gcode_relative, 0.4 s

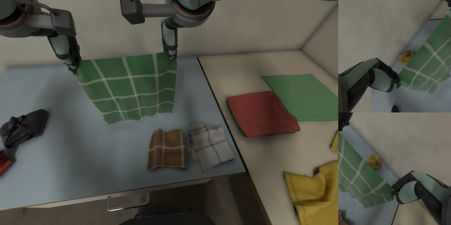R 505 -37 382, 0 0 -100, 99 11 0, 0, tips 10 42 101, 18 44 104, 1 46 105. L 493 167 378, 0 9 -100, -100 -4 0, 0, tips 12 -39 102, 17 -45 104, 3 -42 103. Base. Head -5 38. Camera 228 -7 565, 57 -7 -82, -8 -100 3

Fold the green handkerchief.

T1 G91 G1 X0.2 Y-0.5 Z-3.6 A0.0 B0.3 C-2.1 S0.4
T2 G91 G1 X0.5 Y-0.2 Z-0.1 A2.0 B-0.1 C0.9 S0.0
